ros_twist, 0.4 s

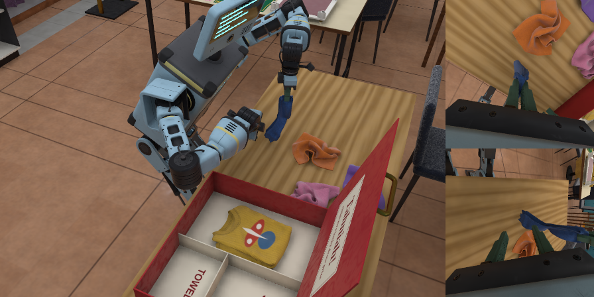R 353 -76 982, -5 66 -75, -7 74 67, 50. L 414 92 1049, 0 0 -100, 41 -91 0, 6. Base. Camera 785 -1303 2056, -32 67 -67, 90 43 0

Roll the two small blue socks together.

right_twist: {linear: {x: 0.002, y: 0.000, z: 0.001}, angular: {x: 0.00, y: 0.00, z: 0.00}}
right_gripper: {position: 0.050}
left_twist: {linear: {x: 0.000, y: 0.001, z: 0.001}, angular: {x: 0.00, y: 0.01, z: 0.01}}
left_gripper: {position: 0.005}
cmd_vel: {linear: {x: 0.000, y: 0.000}, angular: {z: 0.000}}
